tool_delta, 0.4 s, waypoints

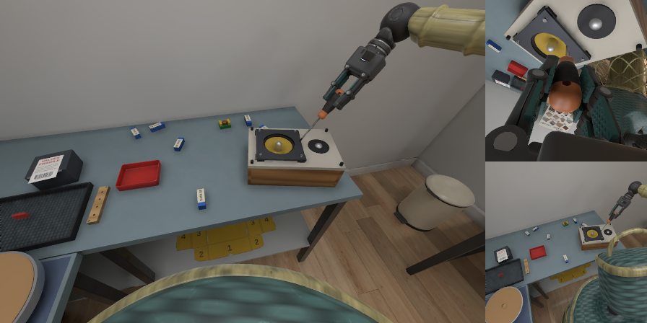R 293 299 562, -53 82 -23, 52 10 -85, 30. Base. Head 3 46. Camera 569, 0 72 70, 100 0 0

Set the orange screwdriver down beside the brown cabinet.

R543577530516449519491 B500500500
